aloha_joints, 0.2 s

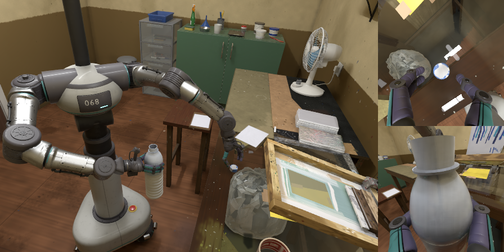R joints 80 16 72 80 26 -20 -37, 370 123 106, 9 98 -17, 100 -9 0, 39, tips 0 -26 95, 8 24 96, -8 25 96. L joints 106 9 -40 66 60 -37 28, 434 407 40, 31 16 -94, 3 -99 -16, 45, tips 0 28 96, 8 -29 97, -8 -29 97. Torso joints 235. Camera 905 -120 641, -70 46 -55, 51 86 6
[1.857, 0.159, -0.706, 1.146, 1.048, -0.647, 0.484, 0.55, 0.000, 0.028, 0.096, 0.008, -0.029, 0.097, -0.008, -0.029, 0.097, 1.400, 0.271, 1.262, 1.403, 0.451, -0.356, -0.643, 0.47, 0.000, -0.026, 0.095, 0.008, 0.024, 0.096, -0.008, 0.025, 0.096, 0.235]

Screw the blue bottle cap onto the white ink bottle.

[1.697, 0.222, -0.770, 0.837, 0.958, -0.879, 0.692, 0.51, 0.000, 0.028, 0.096, 0.008, -0.026, 0.097, -0.008, -0.026, 0.097, 1.404, 0.272, 1.261, 1.408, 0.452, -0.354, -0.641, 0.29, 0.000, 0.002, 0.085, 0.008, -0.002, 0.088, -0.008, -0.002, 0.088, 0.235]
